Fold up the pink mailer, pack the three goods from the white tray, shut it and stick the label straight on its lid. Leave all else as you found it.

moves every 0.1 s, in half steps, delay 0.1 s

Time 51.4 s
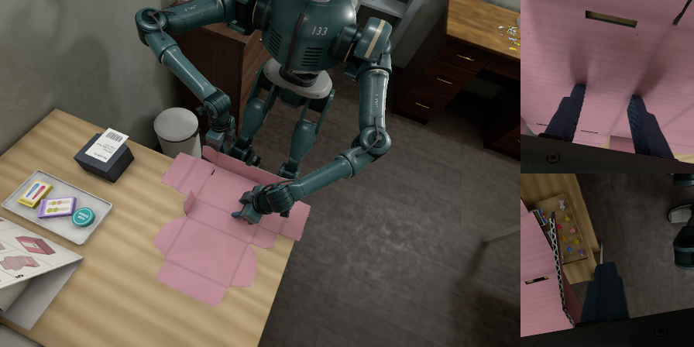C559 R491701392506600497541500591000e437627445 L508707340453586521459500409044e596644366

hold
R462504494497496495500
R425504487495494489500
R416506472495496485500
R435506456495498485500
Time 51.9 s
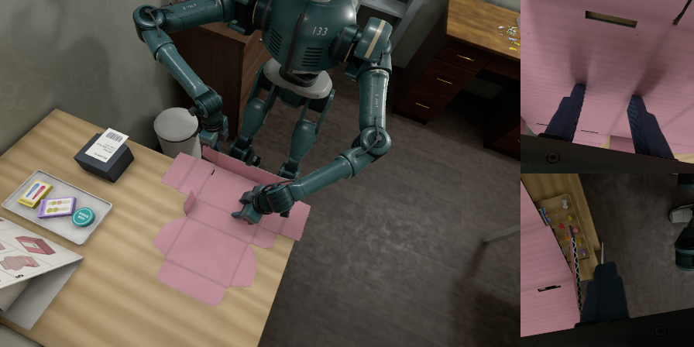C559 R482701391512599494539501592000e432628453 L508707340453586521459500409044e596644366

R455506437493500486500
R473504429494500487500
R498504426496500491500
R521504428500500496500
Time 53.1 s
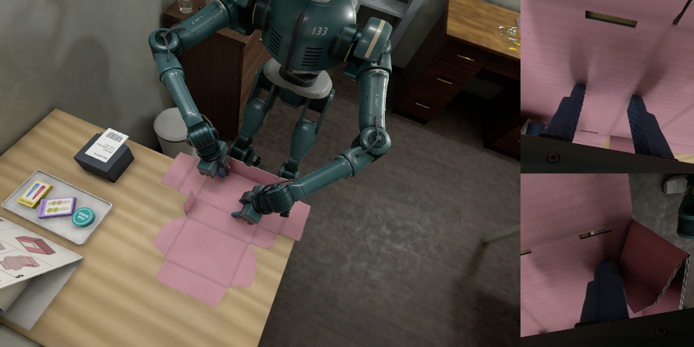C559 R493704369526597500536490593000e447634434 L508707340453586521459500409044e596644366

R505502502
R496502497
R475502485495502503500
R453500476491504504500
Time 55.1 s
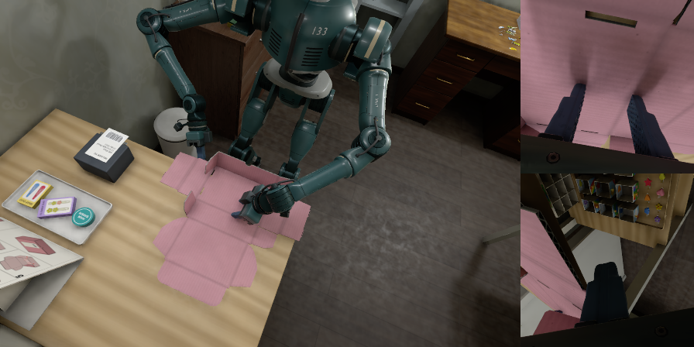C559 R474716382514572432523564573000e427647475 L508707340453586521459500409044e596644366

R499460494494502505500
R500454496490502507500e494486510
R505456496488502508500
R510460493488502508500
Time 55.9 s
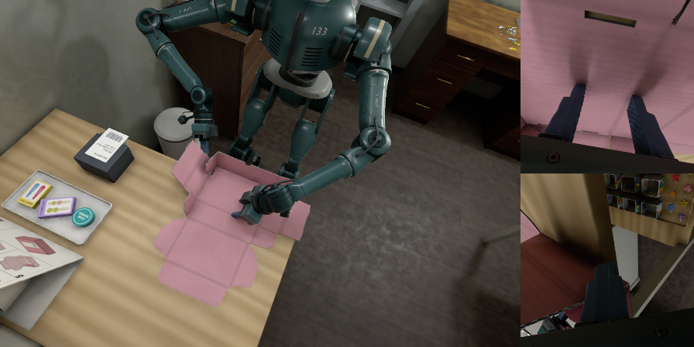C559 R478701380507566425520573566000e427645475 L508707340453586521459500409044e596644366

R520474491507496492500
R516482492508498494500
R504494500
R489506514500500500500
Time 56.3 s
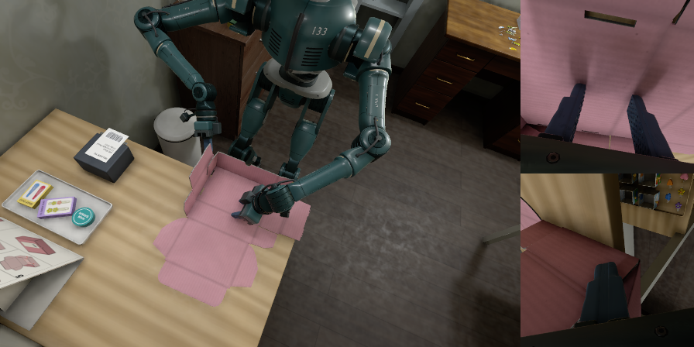C559 R481696378510569429521569570000e427642472 L508707340453586521459500409044e596644366

R476502529501498497500
R473486542505498496540
R484474532518504491540
R501474511534512488540e498456472 L504528505498502496460
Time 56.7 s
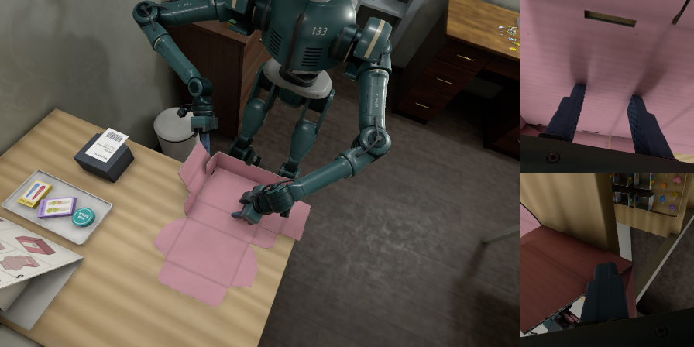C559 R477695384511570429522568570000e425639479 L508707340453586521459500409044e596644366

R513474494545518487540 L511504504489516496460
R518472491547518487540 L519468502479538497460
R520472486545516487540 L533440504471552499466
R526474476544512490536 L542428524470558501500
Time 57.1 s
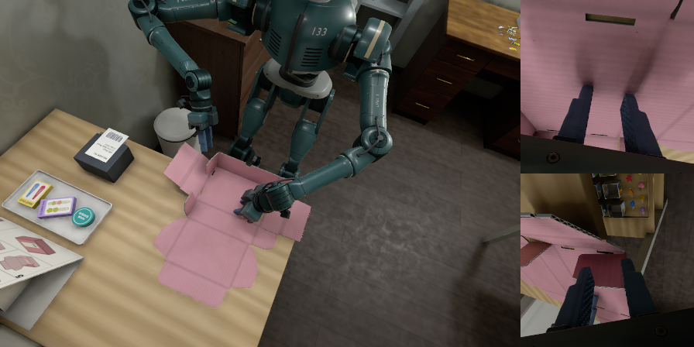C559 R479688384513587453538540584038e427630466 L511703340458588521444493418021e599640365

R534484455541506494500 L557444540470558501500
R539496428536500496500 L564456547470558501500
R543502413530494499500 L568462554471556500500
R544504410529494500500 L567460557473556499500
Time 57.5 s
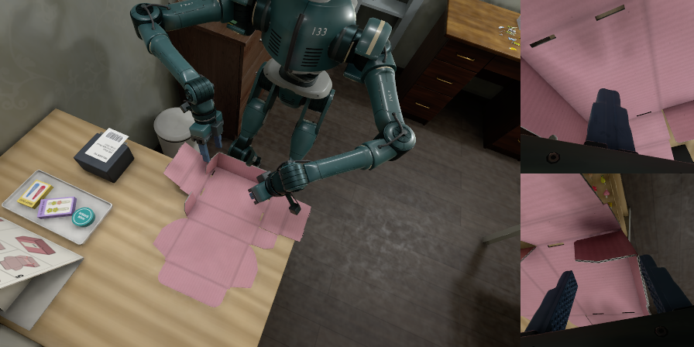C559 R486685373516596479541513590069e438627443 L523691348464592517416476451000e614633364

R534532433522496500500 L562470555474556497500
R519570462512498501500 L557482555475558490500
R504592485504498500500 L551496556478556482500
R497586495500500500500 L547504553479556479500
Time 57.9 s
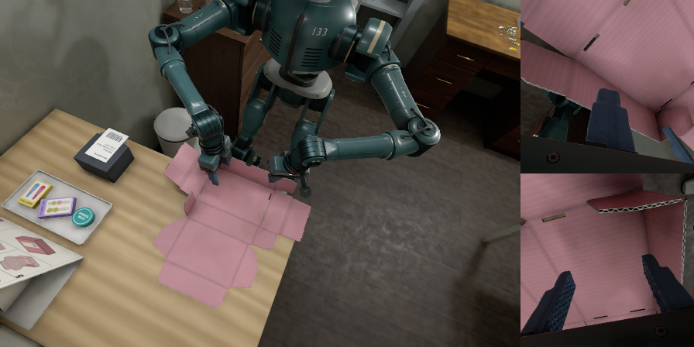C559 R492694361516598493538500592069e450633431 L535685359474596512404474494000e624629366

R497572499 L546510551480556476500
R500556500 L546510549480554476500
R500534500 L531508536486538485500
L514504515495518494500
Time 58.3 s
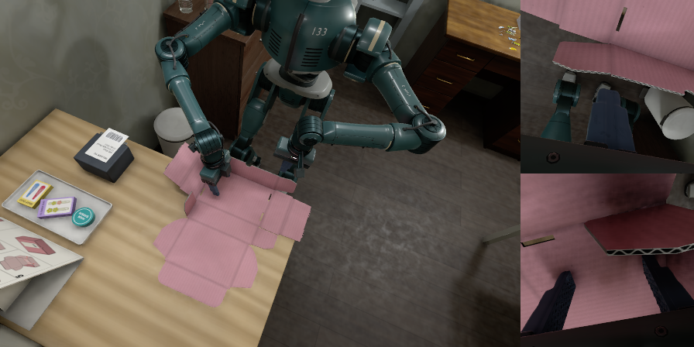C559 R492706361517598493538500592069e452638431 L545686370492600504407491535000e624627366

hold
hold
hold
hold
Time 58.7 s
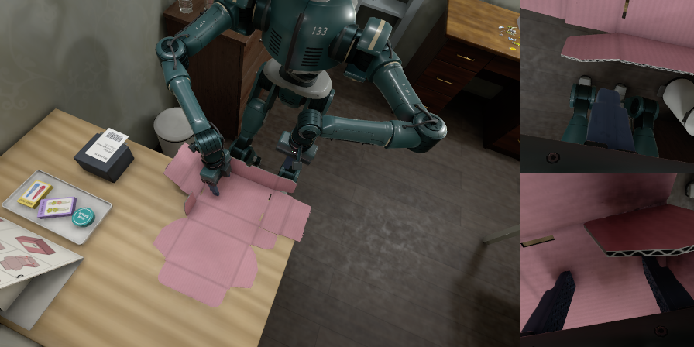C559 R492706361516598493538500592069e452638431 L546686371494600503408493538000e624627366

hold
L496502497
hold
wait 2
L498532496e497504499
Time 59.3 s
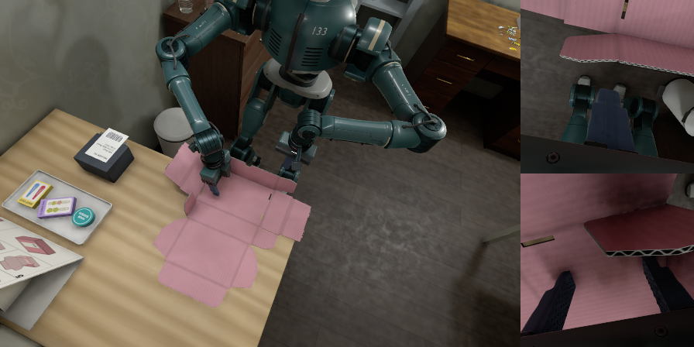C559 R492706361516598493538500592069e452638431 L545686370493600503408493538000e624627366

L499562494
L499574494
L503568492
L521544474502500510500
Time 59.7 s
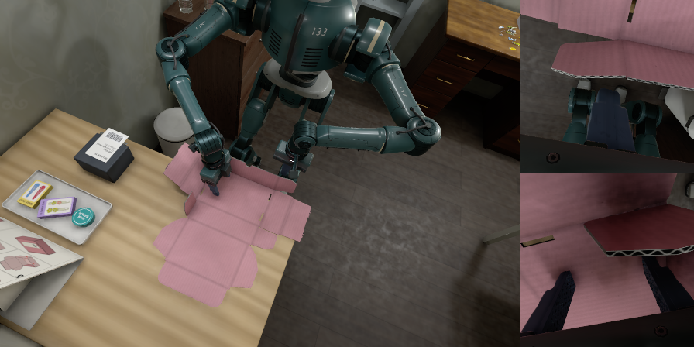C559 R492706361516598493538500592069e452638431 L545698370494600503408493538000e623630366

L540520454507500519500
L535506434509498524500
L516502426509500524500
L491504425509500523500
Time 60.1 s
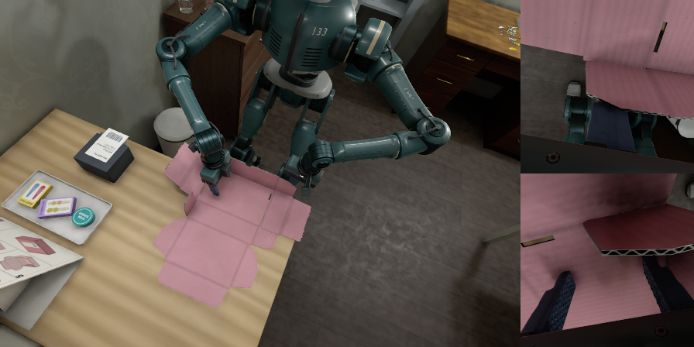C559 R492706361516598493538500592069e452638431 L552702358479597509410477537000e635634370

L470504428508500521500
L447504445505500515500
L435502460503500507500
L426504484504500500500
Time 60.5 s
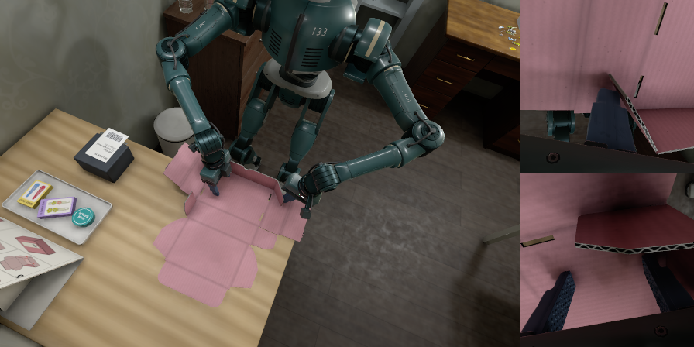C559 R492706360516598493538500592069e452638431 L543703347468594514413466536000e627637368

L426506507507500497500e426500480
L435508531511500495500
L446508546511500495500
L466506545509500496500
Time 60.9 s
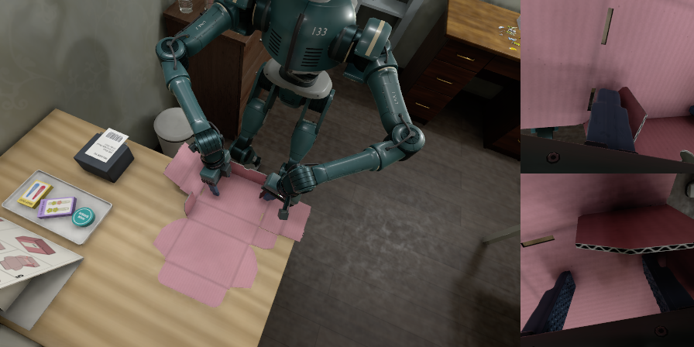C559 R492706360516598493538500592069e452638431 L530704351471594519412466534000e616638365

L481504538509500496500
L492504526
L498504514
L501502506
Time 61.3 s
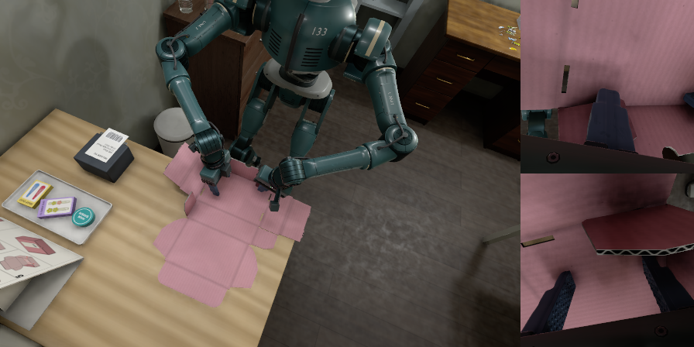C559 R492706360516598493538500592069e452638431 L527704358473593524412466533000e612638365

L501502497
L507502472495500503500
L515500448491500504500
L532494441489500505500
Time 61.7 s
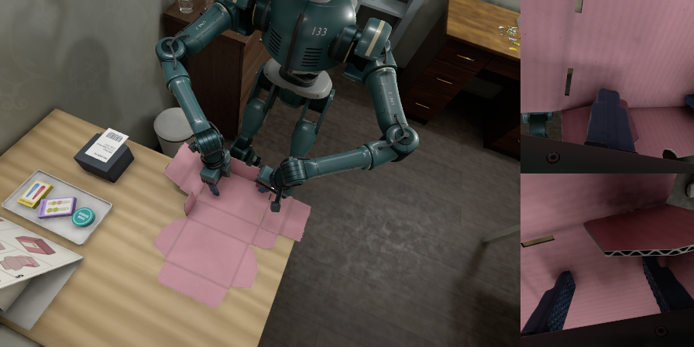C559 R492706360516598493538500592069e452638431 L528704354472594520412466534000e614638365

L545490450491500504500
L559490465491500504500
L563490479495494503500
L550488480507472501500
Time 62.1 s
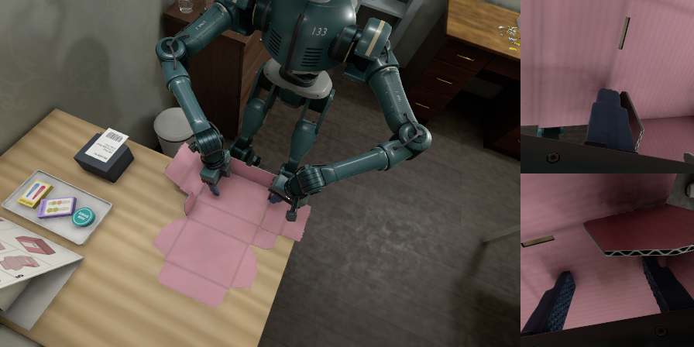C559 R492706360516598493538500592069e452638431 L540702346469594514413466534000e625637367

L530486475522450500500
L518488469530438503500
L517490465532434502500
L515494453535436499500
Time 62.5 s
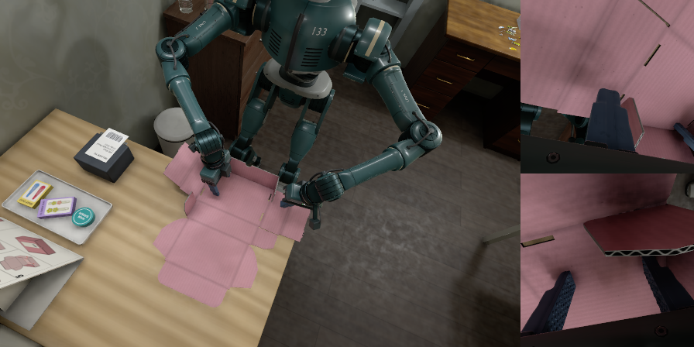C559 R492706360516598493538500592069e452638431 L545699340461591516408462490000e630637369

R498522501498500501500 L511500439536438496500e479498492
R497522499489500505500 L507500435530440499500
R497520499477500509500 L505496431521442503500
R497518499472500511500 L507490430518442509500
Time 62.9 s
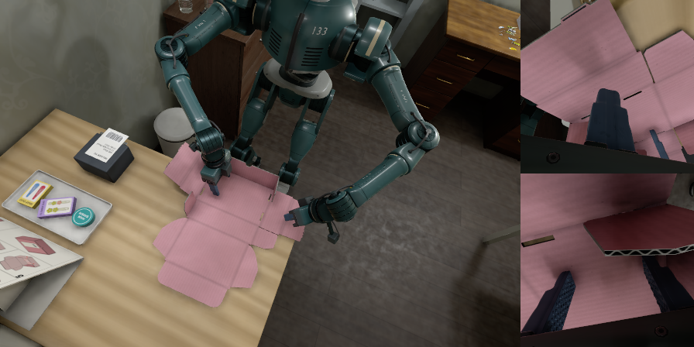C559 R492706361513598486538508592070e450637432 L547698327454587517422470444000e626637367

R496518497472500511500 L506484429517442512500
R496518497472500511500 L508476432518444514500
R496518497472500511500 L501478437518450514500
R496520497481500507500 L478514458511468510500
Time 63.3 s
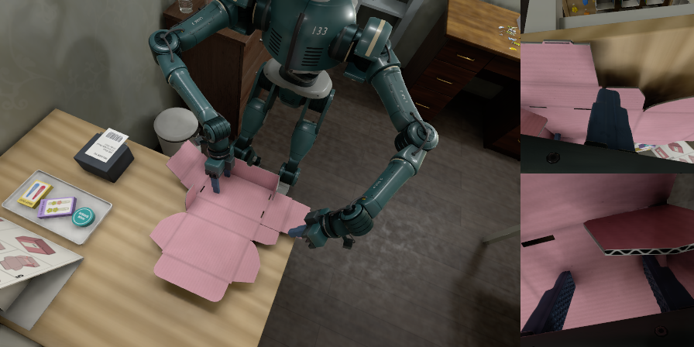C559 R492705361505595468537528589070e445636436 L548693314442581507454474415000e626637368

L453552480
L453560494
L465542497
L478520500
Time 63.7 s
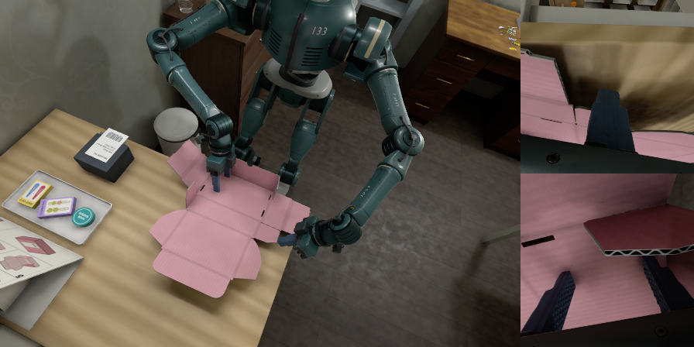C559 R492704361505594466536530588070e445636437 L540703312440580505459475412000e617642366

L483502506
L487484510
L489470514
L487462519
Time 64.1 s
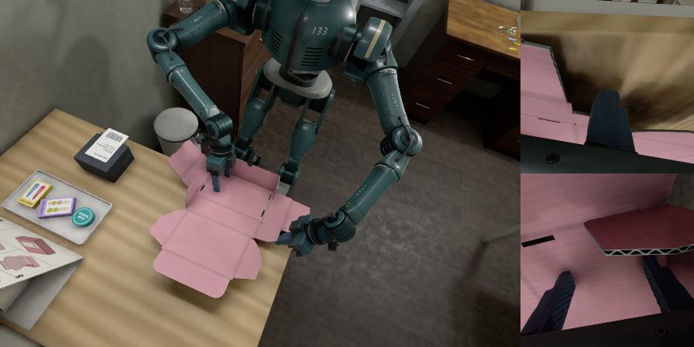C559 R492704361505594466537530588070e445636437 L538700314440580505459475412000e618641366

L489458523500500500500
L486458527497496493500
R496524495500500500500 L478462528493492486500e512454497
R496524495505500497500 L460474523495490480500
